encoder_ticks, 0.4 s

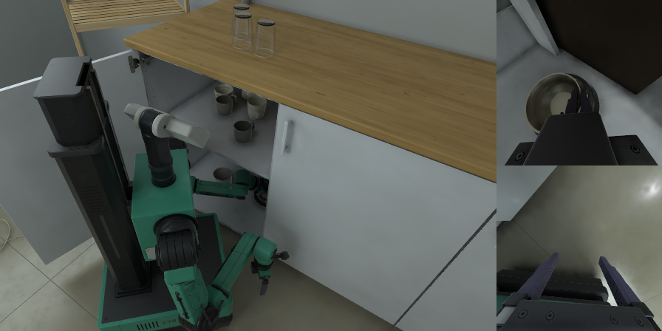R joints 3 21 -43 113 19 -99 47, 341 -97 156, -2 3 -100, 0 -100 -3, 80. L joints -10 23 -11 99 -4 -42 25, 511 306 179, 72 10 -68, 4 -99 -10, 4. Torso joints 180. Camera 121 -669 1326, 18 71 -68, 98 -21 4
2078,2284,1562,3333,2264,917,2588,80,1931,2307,1923,3175,2007,1574,2337,4,180

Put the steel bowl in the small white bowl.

2078,2284,1562,3333,2264,917,2588,80,1933,2303,1922,3164,2002,1582,2337,0,180
